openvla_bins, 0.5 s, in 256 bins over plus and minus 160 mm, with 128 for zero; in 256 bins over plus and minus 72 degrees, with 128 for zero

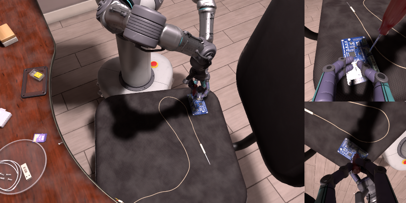R 149 -49 902, 3 58 82, -76 -52 39, 5, tips 0 -8 95, 8 5 96, -8 10 96. L 182 -23 997, -10 99 13, -99 -11 8, 4, tips 0 8 97, 8 -8 96, -8 -8 97. Camera 1344, 0 -53 -85

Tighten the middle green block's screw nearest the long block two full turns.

130 131 127 133 136 145 0 128 132 125 128 124 126 128 125 126 128 128 128 128 128 128 20 128 128 128 128 128 128 128 128 129
